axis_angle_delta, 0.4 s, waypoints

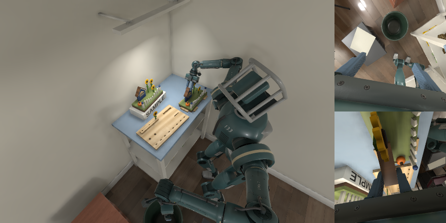R 217 -538 152, 30 37 -88, -75 66 2, 29. L 459 341 239, 0 0 -100, 0 -100 0, 110. Base. Camera 427 508 1060, 0 -66 -75, -100 7 -6

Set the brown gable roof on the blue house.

right position: -0.2 0.0 -0.7; rotation: 0.52 -0.85 0.00 1.6; gripper: 0.0
left position: 0.0 0.0 0.0
base: 0.0 0.0 0.0
